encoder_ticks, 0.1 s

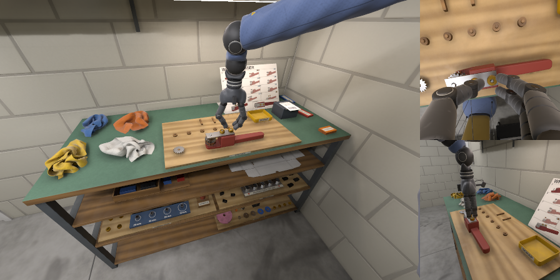R joints 132 29 -131 105 -64 30 -105, 766 -185 120, 1 0 -100, -8 -100 0, 22, tips 0 -22 177, 15 22 178, -15 22 178. Torso joints 522. Camera 142 -15 512, 79 -9 -60, -12 -99 0
3555,2374,560,3238,1325,2390,850,22,0,-22,177,15,22,178,-15,22,178,522

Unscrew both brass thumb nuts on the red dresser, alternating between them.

3537,2380,588,3234,1297,2380,1123,23,0,-23,177,15,22,178,-15,22,178,521
